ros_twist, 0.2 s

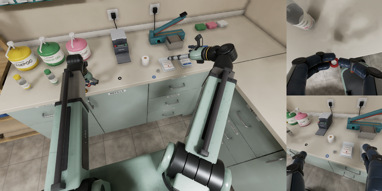R 566 -369 248, 78 32 -54, 34 -94 -5, 126, tips 0 -75 146, 12 74 147, -12 74 147. L 656 163 51, 24 3 -97, -30 -95 -10, 10, tips 0 17 129, 12 -6 129, -12 -16 131. Camera 28 -19 746, 55 -14 -83, -26 -97 0

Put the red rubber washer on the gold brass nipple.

right_twist: {linear: {x: 0.002, y: 0.001, z: -0.001}, angular: {x: 0.00, y: 0.00, z: 0.00}}
right_gripper: {position: 0.126}
right_thumb: {thumb_x: 0.000, thumb_y: 0.000, thumb_z: 0.000}
right_index: {index_x: 0.000, index_y: 0.000, index_z: 0.000}
right_middle: {middle_x: 0.000, middle_y: 0.000, middle_z: 0.000}
left_twist: {linear: {x: 0.072, y: 0.037, z: -0.040}, angular: {x: 0.00, y: 0.00, z: 0.02}}
left_gripper: {position: 0.000}
left_thumb: {thumb_x: 0.000, thumb_y: 0.000, thumb_z: 0.000}
left_index: {index_x: 0.000, index_y: 0.000, index_z: 0.000}
left_middle: {middle_x: 0.000, middle_y: 0.000, middle_z: 0.000}
